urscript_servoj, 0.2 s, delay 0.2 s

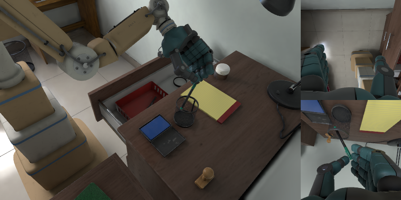R joints 22 17 83 -43 -102 -15, 512 -550 396, -2 -86 -52, 100 3 -9, 4, tips 0 -18 180, 43 12 184, 14 12 184, -14 12 184, -43 12 184. L joints 53 15 63 17 -114 99, 654 241 446, 0 0 -100, 0 -100 0, 156, tips 0 97 180, 43 -93 183, 14 -93 183, -14 -93 183, -43 -93 183. Torso joints 661. Camera 38 -837 863, 44 49 -75, 76 -65 2
servoj([0.3763, 0.3042, 1.4512, -0.7428, -1.7780, -0.2615]) # right
rq_move(249) # right
set_thumb([0.000, -0.018, 0.180]) # right
set_index([0.043, 0.012, 0.184]) # right
set_middle([0.014, 0.012, 0.184]) # right
set_ring([-0.014, 0.012, 0.184]) # right
set_little([-0.043, 0.012, 0.184]) # right
servoj([0.9214, 0.2587, 1.0922, 0.2983, -1.9812, 1.7277]) # left
rq_move(0) # left
set_thumb([0.000, 0.097, 0.180]) # left
set_index([0.043, -0.093, 0.183]) # left
set_middle([0.014, -0.093, 0.183]) # left
set_ring([-0.014, -0.093, 0.183]) # left
set_little([-0.043, -0.093, 0.183]) # left
set_torso([0.661])

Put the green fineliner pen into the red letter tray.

servoj([0.4368, 0.3374, 1.5006, -0.7332, -1.8585, -0.3402]) # right
rq_move(255) # right
set_thumb([0.000, -0.012, 0.178]) # right
set_index([0.043, 0.009, 0.183]) # right
set_middle([0.014, 0.009, 0.182]) # right
set_ring([-0.014, 0.009, 0.183]) # right
set_little([-0.043, 0.009, 0.183]) # right
servoj([0.9206, 0.2588, 1.0944, 0.2984, -1.9820, 1.7281]) # left
